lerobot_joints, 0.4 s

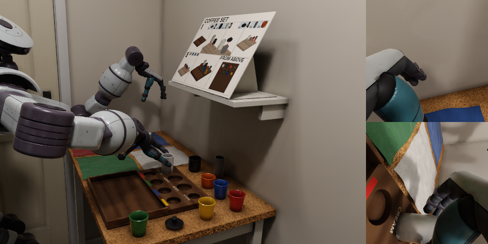R joints 105 102 -89 132 -141 24 168, 600 -479 74, 63 -40 -67, 54 84 0, 62, tips 21 17 153, 30 99 154, 6 99 155. L joints 96 -10 -27 87 3 -114 30, 839 -112 263, 0 0 -100, -100 0 0, 119, tips 21 13 152, 30 -130 154, 6 -130 154. Torso joints 336. Base. Camera -231 -1388 570, 69 68 -26, 71 -71 4
{"right_j1.pos": 105.2, "right_j2.pos": 101.8, "right_j3.pos": -89.3, "right_j4.pos": 132.0, "right_j5.pos": -140.9, "right_j6.pos": 23.9, "right_j7.pos": 168.0, "right_grip.pos": 52, "right_thumb_x.pos": 21.3, "right_thumb_y.pos": 16.7, "right_thumb_z.pos": 153.3, "right_index_x.pos": 30.1, "right_index_y.pos": 98.6, "right_index_z.pos": 154.4, "right_middle_x.pos": 5.5, "right_middle_y.pos": 99.0, "right_middle_z.pos": 154.5, "left_j1.pos": 95.8, "left_j2.pos": -9.9, "left_j3.pos": -26.7, "left_j4.pos": 86.9, "left_j5.pos": 3.3, "left_j6.pos": -113.7, "left_j7.pos": 29.6, "left_grip.pos": 100, "left_thumb_x.pos": 21.4, "left_thumb_y.pos": 13.5, "left_thumb_z.pos": 151.9, "left_index_x.pos": 29.9, "left_index_y.pos": -129.6, "left_index_z.pos": 153.6, "left_middle_x.pos": 5.8, "left_middle_y.pos": -130.1, "left_middle_z.pos": 154.5, "t1.pos": 335.9, "forward.pos": 0.0, "left.pos": 0.0, "turn_left.pos": 0.0}

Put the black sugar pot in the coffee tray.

{"right_j1.pos": 109.9, "right_j2.pos": 103.0, "right_j3.pos": -91.6, "right_j4.pos": 133.7, "right_j5.pos": -136.7, "right_j6.pos": 25.9, "right_j7.pos": 164.4, "right_grip.pos": 66, "right_thumb_x.pos": 21.3, "right_thumb_y.pos": 7.0, "right_thumb_z.pos": 153.4, "right_index_x.pos": 30.2, "right_index_y.pos": 108.8, "right_index_z.pos": 154.4, "right_middle_x.pos": 5.5, "right_middle_y.pos": 109.3, "right_middle_z.pos": 154.5, "left_j1.pos": 95.7, "left_j2.pos": -9.9, "left_j3.pos": -26.7, "left_j4.pos": 86.9, "left_j5.pos": 3.3, "left_j6.pos": -113.7, "left_j7.pos": 29.6, "left_grip.pos": 100, "left_thumb_x.pos": 21.4, "left_thumb_y.pos": 13.5, "left_thumb_z.pos": 151.9, "left_index_x.pos": 29.9, "left_index_y.pos": -129.6, "left_index_z.pos": 153.6, "left_middle_x.pos": 5.8, "left_middle_y.pos": -130.1, "left_middle_z.pos": 154.5, "t1.pos": 336.3, "forward.pos": 0.0, "left.pos": 0.0, "turn_left.pos": 0.0}
